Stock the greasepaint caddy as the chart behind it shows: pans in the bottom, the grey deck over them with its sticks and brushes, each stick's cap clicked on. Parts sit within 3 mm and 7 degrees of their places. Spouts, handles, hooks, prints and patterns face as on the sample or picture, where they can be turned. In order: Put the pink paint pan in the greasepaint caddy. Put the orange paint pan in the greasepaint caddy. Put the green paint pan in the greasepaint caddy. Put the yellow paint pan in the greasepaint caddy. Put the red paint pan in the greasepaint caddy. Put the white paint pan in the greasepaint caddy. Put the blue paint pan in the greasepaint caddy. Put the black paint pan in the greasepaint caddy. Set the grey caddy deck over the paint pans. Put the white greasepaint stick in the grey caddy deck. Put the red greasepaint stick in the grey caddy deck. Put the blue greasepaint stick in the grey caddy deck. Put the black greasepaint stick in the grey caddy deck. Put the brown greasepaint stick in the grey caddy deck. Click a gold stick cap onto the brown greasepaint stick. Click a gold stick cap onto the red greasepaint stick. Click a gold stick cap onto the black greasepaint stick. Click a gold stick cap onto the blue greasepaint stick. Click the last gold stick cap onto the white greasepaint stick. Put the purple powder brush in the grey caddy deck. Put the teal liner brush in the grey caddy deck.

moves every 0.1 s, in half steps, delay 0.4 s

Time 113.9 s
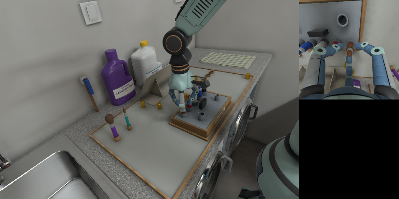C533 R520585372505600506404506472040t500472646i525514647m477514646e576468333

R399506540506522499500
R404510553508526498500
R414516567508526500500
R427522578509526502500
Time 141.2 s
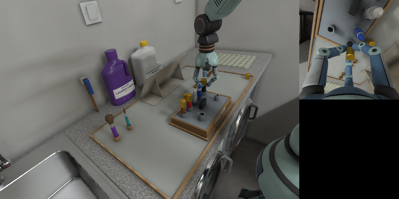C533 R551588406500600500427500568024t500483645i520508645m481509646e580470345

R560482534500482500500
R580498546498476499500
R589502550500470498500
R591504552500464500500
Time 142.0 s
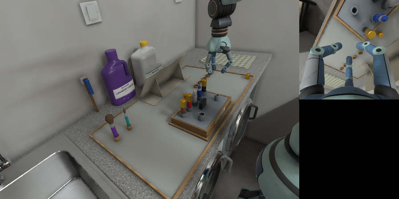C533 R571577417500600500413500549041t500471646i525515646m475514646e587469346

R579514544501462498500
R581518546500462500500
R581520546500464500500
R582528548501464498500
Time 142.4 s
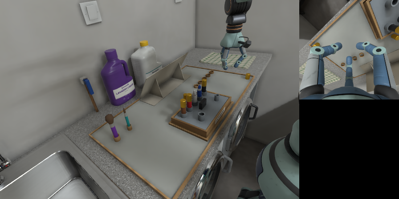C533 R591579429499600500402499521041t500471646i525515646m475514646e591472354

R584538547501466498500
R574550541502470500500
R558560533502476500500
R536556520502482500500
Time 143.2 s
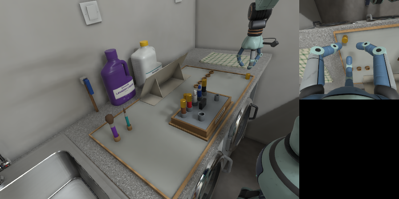C533 R622594446500600500403500475042t500471646i525515646m475514646e603485376

hold
hold
hold
hold
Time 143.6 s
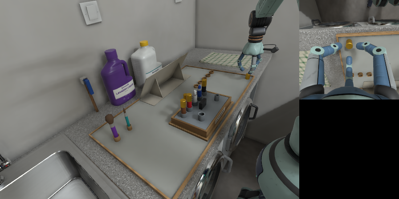C533 R623599446500600500404500473042t500471646i525515646m475514646e604486378

hold
R501514498t500504500i496498500m503498500
R501528496
R501534498t500504500m503498500
R500532500t500504500i496498500m503498500
R500520500t500504500i497498500m503498500
Rt500504500i497498500m503498500
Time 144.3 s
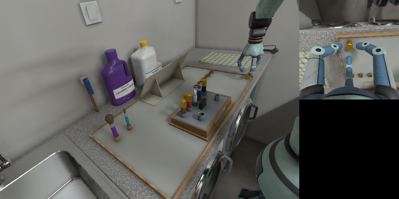C533 R623603446500600500404500473035t500475646i522513646m478513646e604487379

Rt500504500i496498500m504498500
Rt500504500i496498500
R500500500t500504500i496498500m504498500
Rt500504500i496498500m504498500
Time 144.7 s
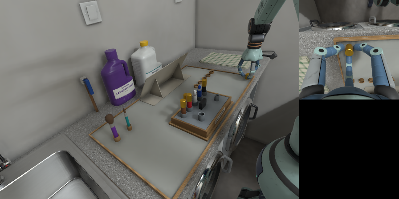C533 R623606446500600500404500473027t500479646i519511646m481511646e605489381

Rt500504500i496497500m504498500
Rt500501500i499499500m501499500
R500498500t500504498i494496497m506496497
R500486500t500508496i489493494m511494494
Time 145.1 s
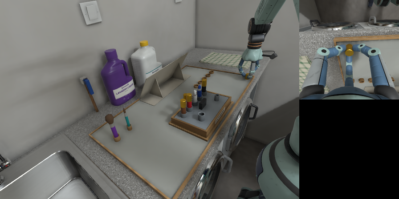C533 R623606446500600500404500473019t500483646i515509647m484509646e605489381

R498470499t500510495i487492492m513493492
R488446493
R476428485
R459420475m512494494
R439424464
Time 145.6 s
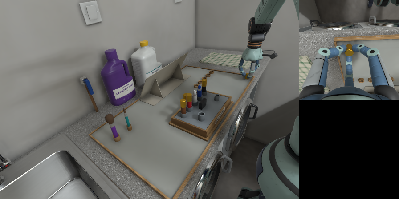C533 R623604446500600500404500473016t500484646i514509647m486508646e604488379

R427438456
R420450452
R415460449500500500500
R410466446
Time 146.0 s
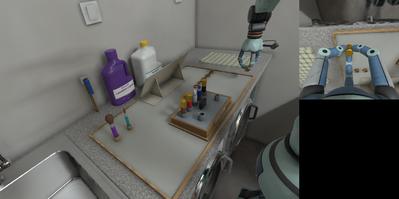C533 R614587440500600500404500473016t500484646i513508646m486508646e599479368

R408474445
R410480446
R408484445498502500500
R408488445
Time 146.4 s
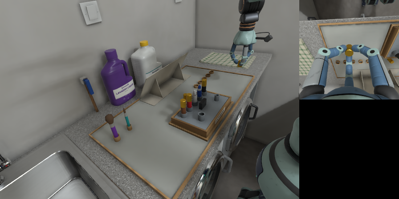C533 R598578431500600501404501473016t500484646i513508646m486508646e592472353

R406490445
R406492445
R406496445
R406498445
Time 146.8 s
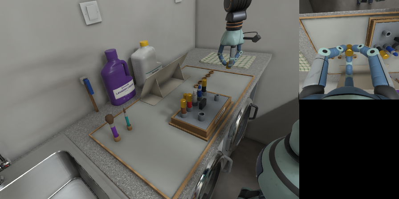C533 R576574418501600501404501474016t500484646i513508646m486508646e588468342

R413502448
R425510455
R445522470
R469528485
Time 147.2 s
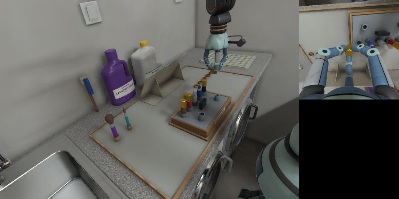C533 R555572405501600501404501474016t500484646i513508646m486508646e585467336

R488522495
R498510499
hold
hold
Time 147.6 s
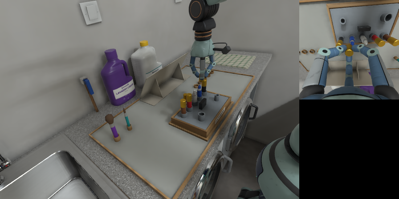C533 R544575398501600500404501474016t500484646i513508646m486508646e583467336

hold
hold
hold
R500508500t500517491i480487487m520489488
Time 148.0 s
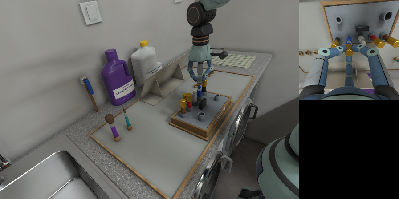C533 R543577398500600500404500474016t500484646i513508646m486508646e582467337

R500518500t500525484i470482476m529483478
R500522500t500526483i469481474m530482476
R500522500
R500522500i470481475
R500522498m531483476
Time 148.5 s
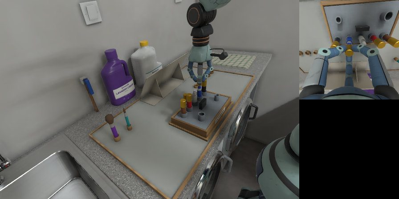C533 R543580398500600500404500474014t500485645i513508646m486508645e582468338

R500522498
R502522500
R502522500
R500526500
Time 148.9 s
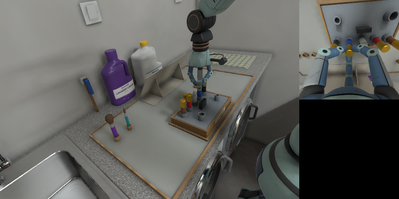C533 R543584398500600500404500474014t500486645i513508646m486508645e580469340

hold
hold
R500512500
R500502500
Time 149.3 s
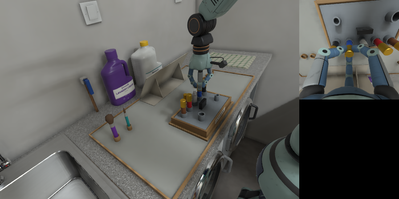C533 R543586398500600500404500474014t500486644i513508645m487508645e580469341

R498494500
R500488500
R500486500
hold
hold
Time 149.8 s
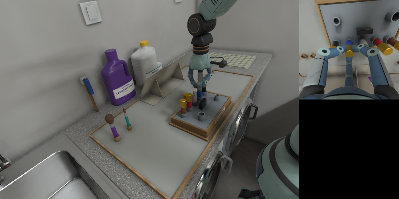C533 R543585398500600500404500474014t500486645i513508645m487508645e580469340

hold
R500504500t500519489i475485482m525485482
R500508500t500515492i480488487m520488487
R500508500t500512494i483490490m516490490
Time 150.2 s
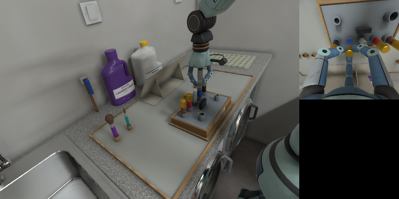C533 R543583398500600500404500474014t500486645i513508645m487508645e581468339

R500508500t500510495i486492492m514493492
Rt500509496i489493494m512494494
Rt500508497i490493495m511495495
Rt500507497i491494495m510496495
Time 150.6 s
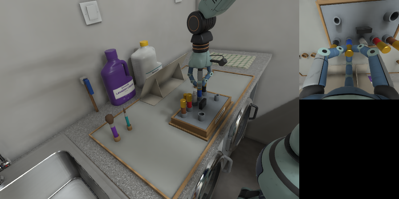C533 R543585398500600500404500474015t500485645i513508645m486507645e580469340

Ri491495496m509496496
Rt500507497i492495496m508496496
Rt500505498i494496497m506497497
Rt500502499i498499499m502499499
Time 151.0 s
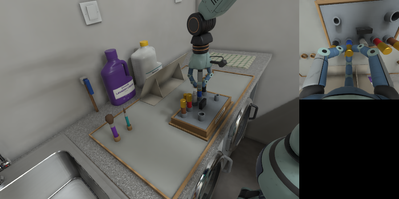C533 R543585398500600500404500474016t500484646i514508646m486508645e580469340

R500502500t500499500i501500500m499500500
Rt500497500i503501500m498501500
R500498500t500495500i504502500m496502500
R500486500t500488500i510506500m490506500
R500472502500502500500t500490501m492505501
R499462502500506500500
R495458505500512500500
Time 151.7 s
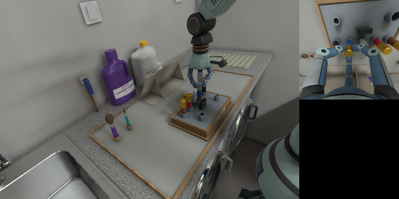C533 R543585398500600500404500474024t500479646i517510646m482510646e580469340

R489472513500522500500m499501500
R484490520500532500500
R482500525500536498500
R483502523500536500500
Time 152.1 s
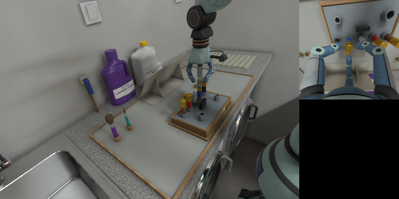C533 R542577398500600500402500478041t500471647i525515646m476514647e582467337

R484506520500536500500
R486506518500536500500
R488508517500536500500
R488508517502536500500
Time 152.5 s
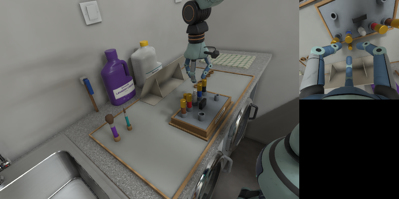C533 R539576403500600500400500503042t500471647i525515646m475514646e580469341

R489510515502536500500
R489512513500536500500
R491512513500536500500
R491514513500536500500
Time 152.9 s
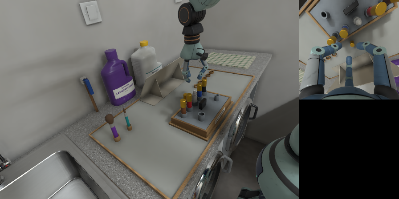C533 R536578407500600500405500530042t500471647i525515646m475514646e577471344

R491514513500536502500
R490516511500536500500
R492516510500536500500
R494516510502536500500
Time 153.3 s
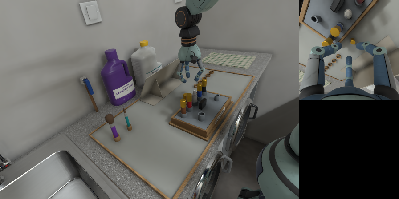C533 R534581410500600500418500558042t500471647i525515646m475514646e575473348

R496518507502536500500
R493520506500536500500
R494520508500538500500
R496520507500536500500
